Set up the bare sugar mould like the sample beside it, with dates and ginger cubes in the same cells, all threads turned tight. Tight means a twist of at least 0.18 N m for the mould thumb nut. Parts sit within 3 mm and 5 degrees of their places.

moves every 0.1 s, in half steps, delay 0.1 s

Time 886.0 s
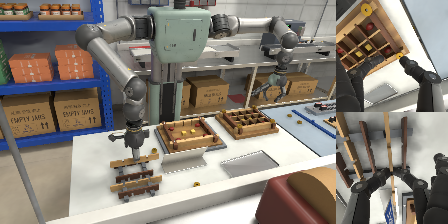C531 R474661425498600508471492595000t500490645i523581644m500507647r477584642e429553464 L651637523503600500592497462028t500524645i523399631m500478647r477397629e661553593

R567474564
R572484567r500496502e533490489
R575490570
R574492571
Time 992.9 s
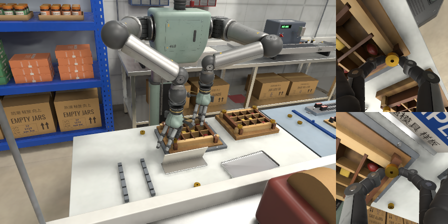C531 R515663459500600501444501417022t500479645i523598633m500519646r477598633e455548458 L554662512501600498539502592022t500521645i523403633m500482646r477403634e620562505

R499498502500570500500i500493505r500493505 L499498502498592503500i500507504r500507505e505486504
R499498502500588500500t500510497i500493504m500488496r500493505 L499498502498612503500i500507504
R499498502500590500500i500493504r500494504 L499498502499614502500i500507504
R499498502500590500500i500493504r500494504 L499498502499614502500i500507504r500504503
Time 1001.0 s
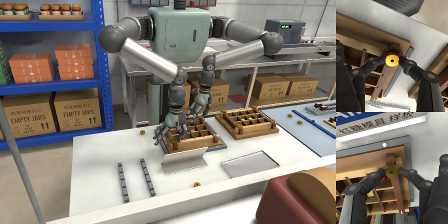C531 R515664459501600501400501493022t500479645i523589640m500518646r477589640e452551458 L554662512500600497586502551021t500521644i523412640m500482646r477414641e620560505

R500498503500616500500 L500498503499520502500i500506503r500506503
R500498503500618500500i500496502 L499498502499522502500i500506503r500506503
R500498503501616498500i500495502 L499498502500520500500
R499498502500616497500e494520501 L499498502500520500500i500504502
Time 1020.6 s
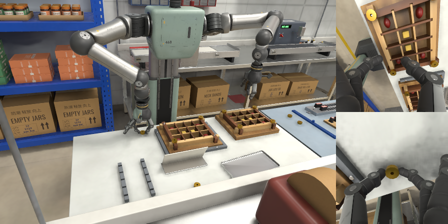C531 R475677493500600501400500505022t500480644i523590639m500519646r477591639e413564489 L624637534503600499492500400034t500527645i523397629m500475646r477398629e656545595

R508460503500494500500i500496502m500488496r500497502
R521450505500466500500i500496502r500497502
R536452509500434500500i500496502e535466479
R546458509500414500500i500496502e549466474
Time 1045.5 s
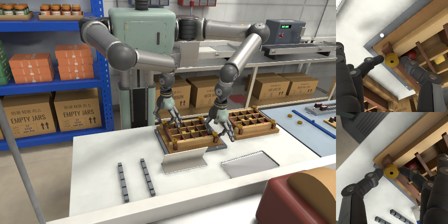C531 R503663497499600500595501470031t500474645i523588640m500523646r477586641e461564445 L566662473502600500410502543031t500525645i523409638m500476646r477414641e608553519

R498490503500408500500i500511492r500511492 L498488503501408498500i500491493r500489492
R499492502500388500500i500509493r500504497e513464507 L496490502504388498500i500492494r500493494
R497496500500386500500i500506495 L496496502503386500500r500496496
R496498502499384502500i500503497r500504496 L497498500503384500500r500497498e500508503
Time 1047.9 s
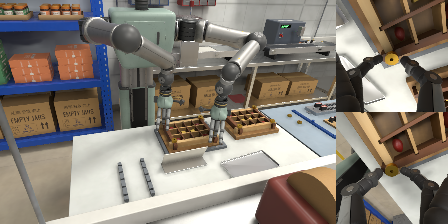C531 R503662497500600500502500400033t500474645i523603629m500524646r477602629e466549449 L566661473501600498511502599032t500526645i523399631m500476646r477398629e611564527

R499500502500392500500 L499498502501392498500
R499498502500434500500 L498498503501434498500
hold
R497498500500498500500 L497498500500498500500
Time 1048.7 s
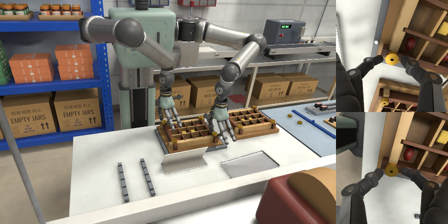C531 R503662497500600500560501420033t500474645i523603629m500524646r477602629e468544451 L566661473502600499451502587032t500526645i523399631m500476646r477398629e610566526

Rt500505500m500495500 L497504500t500495500m500505500
hold
Rm500495500 Lt500495500m500505500
Rt500501500m500499500 Lt500499500m500501500
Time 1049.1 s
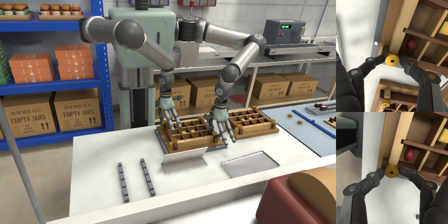C531 R503663497499600500559501419025t500478645i523603629m500520647r477602629e468545451 L566662473502600499453501588025t500523645i523400631m500480647r477398629e610566526

R499500502t500503499i500498502m500495498r500499501 Lt500496499i500499499m500505498r500501501
Rt500506498i500494505m500490497r500496504 Lt500493497i500502502m500511496r500504504
Rt500508498m500488496r500494505 Lt500492497i500506504m500512496r500508506
R499498502500508500500i500494505r500494505 L497498500498508499500t500491497i500507505m500512496r500507506
R497498500500548500500t500509497i500494505m500489496r500494505 L497498500498548499500i500506505r500506505
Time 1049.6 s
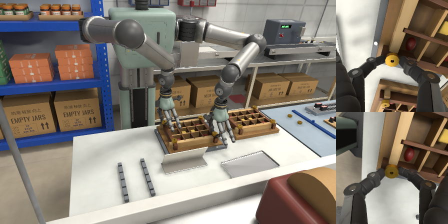C531 R503663497499600500559501419022t500479645i523598633m500518646r477599632e468545451 L566662473502600499453501588022t500521645i523403634m500481646r477402633e610566526

R497498500500590500500i500494505r500494505 L497498500497592500500i500507504r500507505e502490501
R497498500498608499500i500493505r500493505 L497498500497610500500i500507504r500506504
R497498500498612499500 L497498500497612500500i500507504
R497498500500614497500 L497498500499614502500i500507504r500504503e502492501
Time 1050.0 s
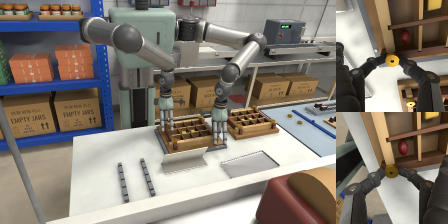C531 R503663497499600501506501400021t500479645i523592638m500518646r477592638e466550449 L566662473501600498508502600022t500521645i523412640m500482646r477410639e610565526

R497498500501614498500i500498501r500496502 L497498500499614502500i500507504r500505503
R497498500500614500500i500498501r500496503 L497498500497616500500i500506503r500503502
R497498500500614500500i500497502r500495503 L496496502497614500500r500500499e500492497
R496498502498614499500i500496502r500497502 L496498502497614500500i500503501r500501500
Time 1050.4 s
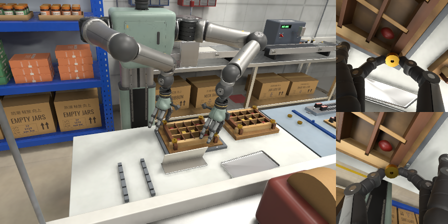C531 R503663497500600501428501430021t500479645i523587641m500518646r477587641e463557446 L566662473499600498581502559022t500521645i523419644m500482646r477415642e610563527

R496498502498614499500r500501499 L497498500497614500500
R497498500500614500500i500499501r500501499e502502501 L497496500497614500500r500505502e499488494
R497498500500614500500i500498501e505494504 L497498500497614500500
R496498502500614500500i500499500r500498501 L497498500499616502500r500505502
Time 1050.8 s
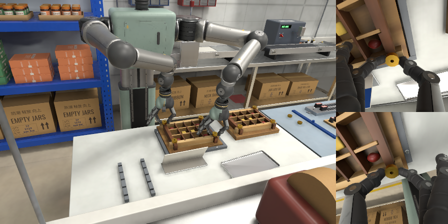C531 R503663497500600500400500510021t500479644i523584643m500518646r477585642e462561445 L566662473498600499597501477022t500521645i523422645m500482646r477416642e610561526

R497498500500612500500i500501499r500497502e505496504 L497498500499614502500r500504502
R497498500500614500500i500499500r500497502e504488501 L497496500497616500500
R496498502498614499500i500497501r500498501e503500502 L496496502496614502500
R496498502498616499500r500500499e505496504 L496498502497614500500
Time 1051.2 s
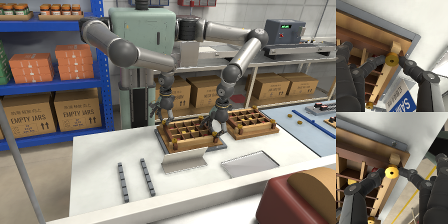C531 R503663497500600500442500581021t500479644i523584643m500518646r477583643e462561446 L566662473498600501545502411022t500521644i523423645m500481646r477422645e610559524

R497498500501614498500i500497501r500501499 L497498500497614500500
R497498500501612498500i500497501r500499500e497500498 L497496500497614500500
R497498500500614500500r500496502e506492505 L497496500497616500500
R499498502500612500500 L497498500497614500500
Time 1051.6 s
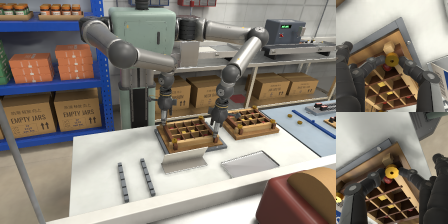C531 R503663497500600500525500597021t500479644i523579645m500518646r477582643e462561446 L566662473500600502460502408022t500521644i523423645m500481646r477422645e609557522

R499498502500614500500e500502500 L497498500497614500500
R496498502500616500500e502492501 L497496500497614500500e494484491
R496496502498614499500 L497496500497614500500
R497498500498612499500e495504496 L497498500497614500500
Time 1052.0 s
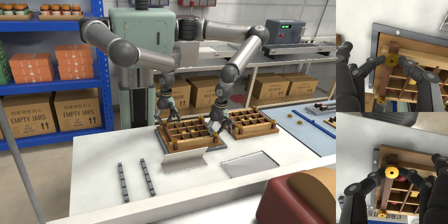C531 R503663497499600500590501544021t500480644i523578645m500519646r477579645e463561446 L566662473502600502404502470022t500520644i523423645m500481646r477423645e608554520

R497498500501606498500t500506498m500491497e498492499 L496496499497606500500t500494498m500510497
R499496502501568498500t500502499m500497499 L496496499499568502500t500498499m500503499
Rt500499500m500501500 Lt500501500m500499500
hold
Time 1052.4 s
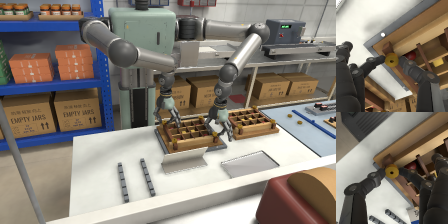C531 R503663497499600500597501475022t500479644i523578645m500519646r477579645e462561446 L566662473502600500409502540022t500521644i523423645m500480646r477423645e608552519

R497498500500500500500t500499500m500501500 Lt500501500
Rm500501500 L499498502500500500500t500501500m500499500
Rt500497500m500503500 Lt500503500m500497500
Lt500503500
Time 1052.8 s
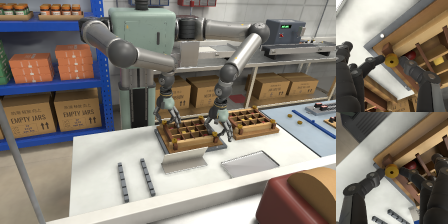C531 R503663497499600501596501473026t500477645i523578645m500521646r477579645e462561445 L566662473502600500409502542026t500522645i523423645m500479647r477423645e608552519

Ri500505498r500504498 Li500497499r500497499
Ri500514492r500514492 Lt500502500i500487493r500487493
R499498502498492499500t500499500i500517491m500501500 L498498503500492500500i500483491r500486492
R498494503498452499500i500516490m500501500r500513491 L498494503501452498500i500482488r500486492
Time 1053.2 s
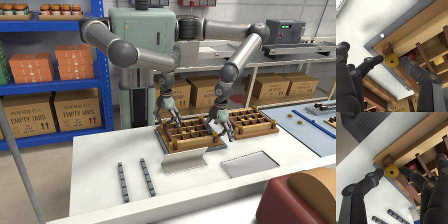C531 R503663497499600500597501474030t500475645i523586641m500523646r477586641e462561445 L566662473502600500409502541031t500525645i523415642m500476647r477415642e608552519

R498490503500408500500i500512491r500512491e509470504 L498488503501408498500t500501500r500487491
R498492503499388502500i500505495r500510492e513462507 L497490500501388498500i500496497r500490492
R496496502499386502500i500504496e513468509 L499496502503386500500i500495496r500493494
R496498502500384500500i500503498 L499498502503384500500i500496496e502510504
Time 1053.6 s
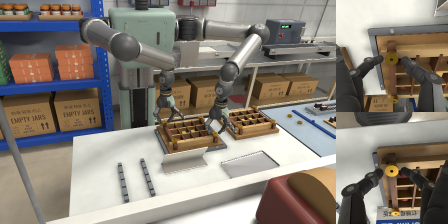C531 R503662498499600499592501540032t500474645i523597634m500524646r477600631e464556447 L566661473502600501403502475032t500526645i523404635m500476647r477401632e608554520

R497498500502384501500i500506495r500502499 L497498500503384500500i500496497
R497498500500384500500i500504496 L496498502503384500500i500496496
R496500502500386500500i500503497e500496500 L498498503504386498500e504508505
R498498503500386500500 L499498502504386498500
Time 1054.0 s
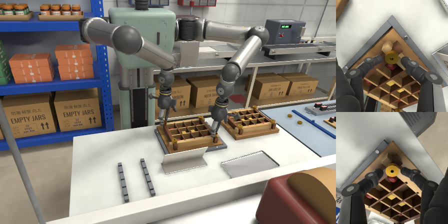C531 R503662497500600499527501596032t500474645i523601631m500524646r477603629e466550449 L566661473499600502458501409032t500526645i523399630m500476647r477398630e609556522

R497498500500388500500e497498498 L497498500501386498500
R497498500499384502500e498506499 L497498500501384498500
R499498502499384502500 L497498500503384500500e503504507
R497498500500386500500e497502498 L498498503503386500500
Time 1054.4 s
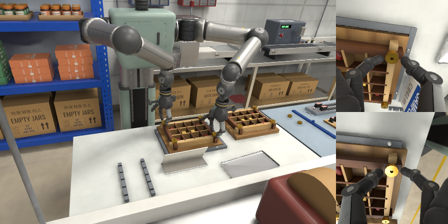C531 R503662498500600500444500583032t500474645i523602629m500524646r477603629e466550448 L566661473498600500542501409032t500526645i523398629m500476647r477398630e610559524

R497500500500386500500 L499498502504386498500
R497500500500386500500e500490500 L496498502504386498500
R497498500500384500500e497500498 L497498500503386500500
R497498500500386500500 L497498500501386498500
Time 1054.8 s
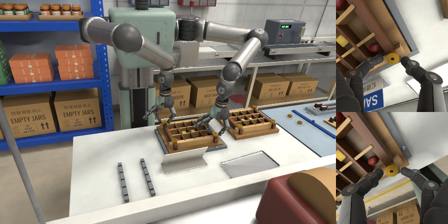C531 R503662497500600500401500511032t500474645i523602629m500524646r477603629e466548449 L566660473498600499596502473032t500526645i523397629m500476647r477398630e610560525

R497500500500384500500e497502498 L497498500501384498500
R498498499500384500500e497504498 L497498500503384500500
R497498500500384500500e497504498 L499498502503384500500
R499498502500384500500e498504499 L499498502503386500500
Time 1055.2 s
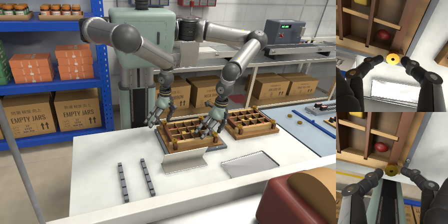C531 R503662497500600500428500431032t500474645i523602629m500524646r477603629e466549448 L566661473499600498582502557032t500526645i523397629m500476647r477398630e611562527

R499500502500386500500 L499498502503386500500
R499500502500386500500e500500500 L499498502504386498500e497504493
R497498500500384500500e498504499 L499498502502384497500
R497498500500386500500 L497498500501386498500
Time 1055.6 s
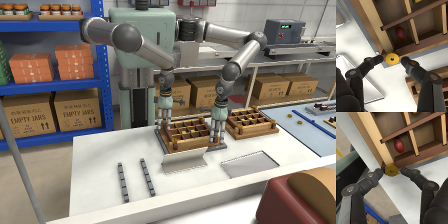C531 R503662497500600501507501400032t500474645i523602629m500524646r477603629e466548449 L566661473501600498510502599032t500526645i523397629m500476647r477398630e610564526

R497498500500394500500 L496498502503392500500
R499498502500432500500 L499498502501432498500
L496498502500476500500
hold
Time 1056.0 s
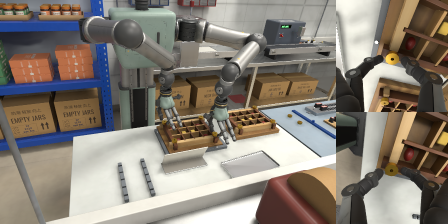C531 R503662497499600501564501423032t500474645i523602629m500524646r477603629e467545450 L566661473502600499450502586032t500526645i523397629m500476647r477398630e610565526

R496500502500500500500 L497498500
hold
R499504502500502500500 L499504502
R499508502500504500500t500501500m500499500 L498508503500504500500t500499500m500502500
R499508502t500504500m500496500 Lt500496500m500505500
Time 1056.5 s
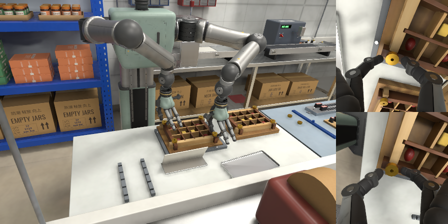C531 R503662497499600501563501423032t500474645i523602629m500524646r477602629e468545450 L566661473501600499450502586032t500526645i523397629m500476647r477398630e610566526

L497500500m500505500
Rt500504500m500496500 Lt500496500m500505500
Rt500499500m500496500 Lt500496500m500501500
Rt500502499i500499501m500496499 Lt500499500m500503499
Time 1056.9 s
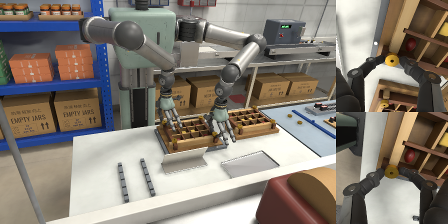C531 R503663497499600501563501422025t500477645i523602629m500520646r477602629e468546450 L566662473501600499451502587025t500523645i523397629m500480647r477398630e610566526

Rt500506498i500495504m500492497r500497503 Lt500497499i500503502m500508497r500502502
Rt500508498i500494505m500489496r500494505 Lt500494497i500505504m500513495r500506505
R496498502498508499500t500508498i500494505r500494505 L497498500498508499500t500493497i500506505m500514495
R496498502498550499500t500508498i500494505m500489497r500494505 L496498502498548499500t500492498i500506505r500506505e501490498
R496498502500592500500t500508498i500493505r500494505 L496498502498592499500i500506505r500506505
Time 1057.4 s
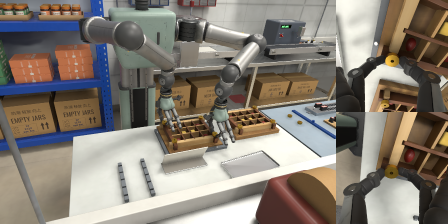C531 R503663497500600500561500421022t500478644i523597634m500518646r477598633e468546450 L566662473502600499453502588022t500522644i523402632m500482646r477402633e610566526

R497498500501610498500i500493505m500488496r500494505 L496498502499610502500i500507505r500507505
R497498500501614498500i500493504r500494504 L497496500499614502500i500507504
R496498502500614500500i500493504 L497496500497614500500i500507504r500504503e502490501
R496498502500614500500i500493504 L496498502497614500500i500507504m500512496r500505503
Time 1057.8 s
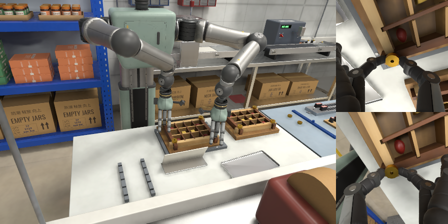C531 R503663497500600501488501401022t500479645i523589639m500518646r477590639e464553447 L566662473501600498528502596022t500521645i523410638m500482646r477410639e610564526

R496498502498616499500i500493504 L496498502497616500500
R498498503498614499500 L497498500499614502500t500492497i500506503r500502501e499490494
R498498503500614500500 L497496500499614502500i500506503r500502501
R498498503501614498500i500497501e496514499 L497496500497614500500
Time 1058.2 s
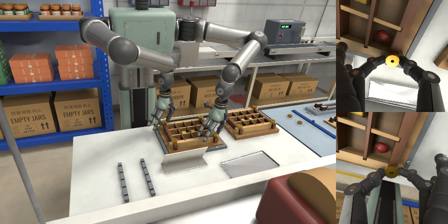C531 R503663497500600500416500445022t500479645i523581644m500518646r477585643e462560446 L566662473499600499591501541022t500521645i523417642m500482646r477414642e610562526

R498498503498616499500e503494500 L496498502496616502500i500504502r500503501
R498498503498614499500 L496498502496614502500e497494493
R498496503500616500500e505496504 L497496500497616500500r500503501
R499498502501614498500e503494502 L497496500497614500500r500504502
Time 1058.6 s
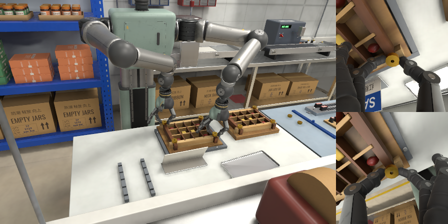C531 R503663497500600499404501529022t500479645i523578645m500518646r477585643e462562446 L566662473498600499590501457022t500522644i523422644m500482646r477417643e610560525

R499498502500614497500 L497496500497614500500r500505502
R499498502500616500500e503498502 L497496500497616500500
R499498502500616500500e505494504 L497496500499616502500
R499498502498614499500e502502501 L497496500499612502500
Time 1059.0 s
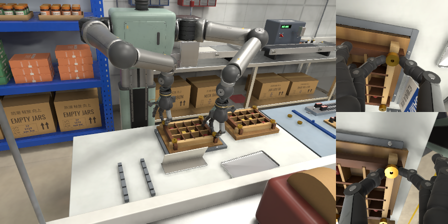C531 R503663498500600499461501592022t500479645i523578645m500518646r477585643e463561446 L566662473499600501524501403022t500521644i523422645m500482646r477422645e609558523

R497498500500616497500e503494502 L496496499497614500500
R497498500501614498500 L496496499497614500500
R497496500501614498500e497502498 L497496500497616500500e499490492
R497498500500614500500e503494502 L497496500497614500500
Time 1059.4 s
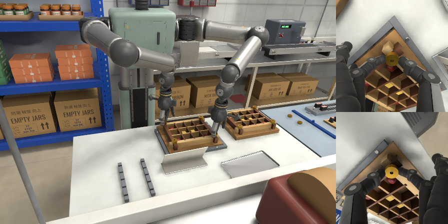C531 R503663498500600499545501589022t500479645i523578645m500518646r477585643e463561446 L566662473501600502442502418021t500521644i523422645m500481646r477423645e609556521

R497498500500614500500 L496496499496614502500
R497498500500614500500e500496500 L496496499496614502500
R497498500500614497500e500490500 L496496499497614500500e494486491
R497496500498608499500t500506498i500499500m500492497r500503498 L496496499497608500500t500495499m500510497
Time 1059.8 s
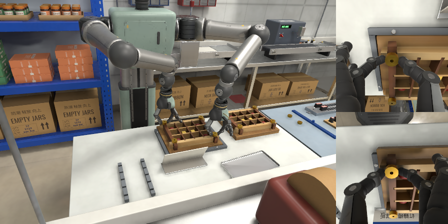C531 R503663497499600500597501524022t500479645i523578645m500518646r477585643e463561446 L566662473502600501400502492022t500521644i523422645m500481646r477423645e608554520

R497496500500566500500t500502499i500499500m500497499r500501499 L496496499499566502500t500498499m500503499
R497498500500524500500t500499500i500501500m500501500r500501500 Lt500501500m500499500
Ri500501500
Rt500499500r500502499 L497496500500500500500t500501500m500499500
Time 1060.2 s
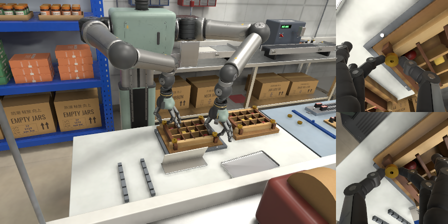C531 R503663497499600500596501472024t500478645i523578645m500519646r477583644e462563446 L566662473502600500409502542024t500521644i523422645m500480647r477423645e608552519

Rt500499500m500501500 Lt500501500
Rt500497500i500503499m500503500r500502499 Lt500503500m500497500
Rt500497500m500504500r500502499 Lm500498500
Ri500506497r500504497 Li500495498m500497500r500495498
Ri500512493r500510493 Li500487493r500485492
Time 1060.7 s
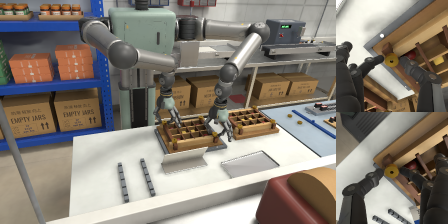C531 R503663497499600500596501473031t500475645i523581644m500523647r477586642e462562446 L566662473502600500409502542029t500524644i523422645m500477647r477423645e608552519

R499498502501492498500i500516490r500508494 L498498503498492499500t500501501i500486492r500483491
R499494502500454500500r500513490 L498494503500454500500i500487492r500485490
R496490502500414500500i500509493e508466503 L496488502503414500500i500489492r500489491
R498492503500394500500i500505495r500508493 L499490502503396500500t500501500i500491493r500496496
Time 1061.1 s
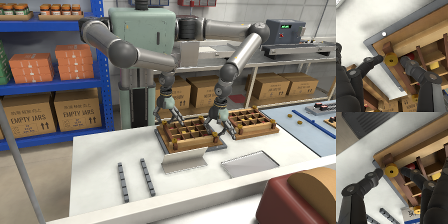C531 R503663497499600500600501497032t500474645i523597634m500524647r477596635e462561446 L566661473502600500402502519032t500525645i523407636m500476647r477404635e608552520

R498496503500392500500 L499496502501394498500i500493494r500493494e498506499
R498498503500390500500i500504496 L499498502502392497500
R497498500500390500500i500507494 L497498500504392498500
R496498499499390502500 L496498502503392500500
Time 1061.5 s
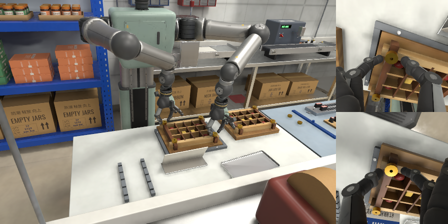C531 R503662498500600499571501571033t500474645i523598634m500524647r477602629e465554447 L566660473501600502418502442033t500526645i523399630m500476647r477401632e608554520

R496498502499390502500i500504496 L497498500501394498500i500499500r500496497e505508506
R498500503500390500500e500490500 L498498503501392498500
R497498500500392500500 L499498502501392498500r500498498
R497498500500392500500e500496503 L499500502503394500500
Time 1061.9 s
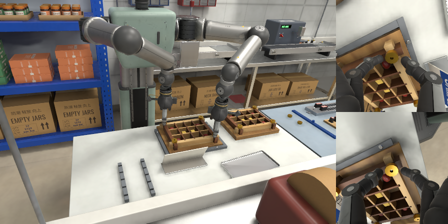C531 R503662498500600499495501600033t500474645i523602629m500524647r477602629e466550449 L566661473500600501486501401033t500526645i523397629m500476647r477398629e609556522

R497498500500390500500e495508496 L497498500503394500500e502506504
R497498500500392500500 L496498502503394500500
R497498500499390502500e502492501 L497496500501392498500
R497500500499390502500e498506499 L499498502502392497500
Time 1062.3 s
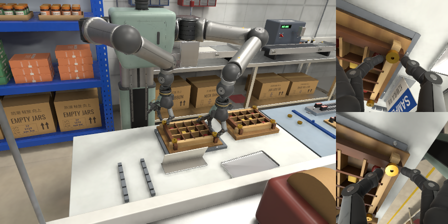C531 R503662497501600499423501564033t500474645i523602629m500524647r477602629e466549448 L565661473498600500562502422033t500526645i523398629m500476647r477397629e610558524

R499500502500392500500 L499498502503392500500
R497498500500390500500e497498498 L496498502503392500500e500506503
R497498500500390500500e495504496 L497498500503394500500
R497500500500390500500 L497498500501394498500
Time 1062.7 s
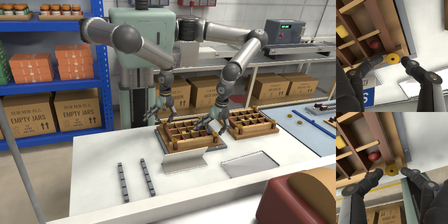C531 R503662497500600500401500487033t500474645i523602629m500524647r477602629e466549448 L566660473498600499600502492033t500526645i523398629m500476647r477397629e610560526

R497500500500390500500e497504498 L497498500501392498500
R499498502500390500500 L499498502503392500500
R499498502500392500500e502494501 L499498502503392500500e500504497
R498498499499390502500e500506500 L499498502501392498500
